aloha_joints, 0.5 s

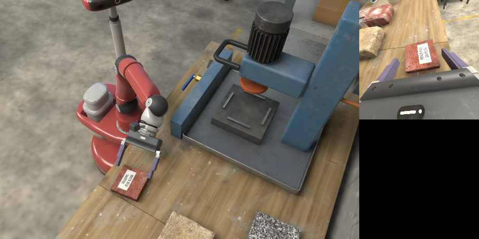R joints 25 10 -9 68 135 -62 56, 455 -426 915, 11 -86 -50, -99 -13 0, 110. Torso joints 119. Camera 821 -764 1849, -29 51 -81, 87 50 1
[0.438, 0.183, -0.162, 1.190, 2.349, -1.087, 0.981, 1.00, 0.119]

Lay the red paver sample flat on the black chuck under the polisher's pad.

[0.463, 0.195, -0.179, 1.276, 2.334, -0.989, 1.030, 1.00, 0.119]
